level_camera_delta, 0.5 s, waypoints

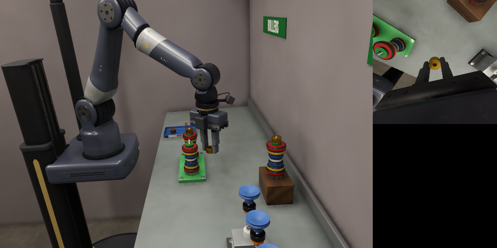R 41 402 823, 1 100 -1, 75 -1 -66, 29. Base. Camera 580, -3 36 93, 100 9 0

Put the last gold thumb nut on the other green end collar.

R429497590500500500492 B500500500
